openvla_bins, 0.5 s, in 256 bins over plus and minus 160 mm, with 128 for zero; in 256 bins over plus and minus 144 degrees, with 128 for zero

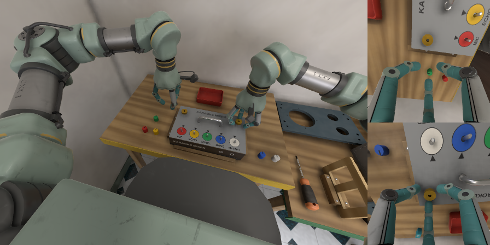R 222 -6 527, 0 62 79, -65 -60 47, 38, tips 0 -27 146, 23 13 146, -23 13 146. L -55 -81 530, 0 61 79, 40 72 -56, 38, tips 0 27 146, 24 -14 146, -23 -14 146. Base. Camera 488, 0 -61 -79

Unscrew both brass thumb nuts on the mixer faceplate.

128 128 128 128 128 128 68 128 128 128 128 128 128 128 128 128 163 134 133 128 155 163 69 128 128 128 128 128 128 128 128 128 128 128 128
